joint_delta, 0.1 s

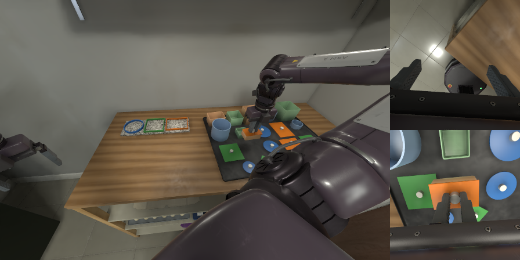R joints 31 129 -49 113 -67 25 -55, 259 -559 127, 0 -1 -100, -53 -85 1, 16. L joints 126 18 -132 73 -73 41 138, 586 182 185, 0 0 -100, 0 -100 0, 110. Torso joints 700. Base. Head -42 44. Camera 114 -56 555, 53 -48 -70, -67 -74 0

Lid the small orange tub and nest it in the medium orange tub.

R387494639430470559505484 L499498500498500501500500 B500500500 E501500
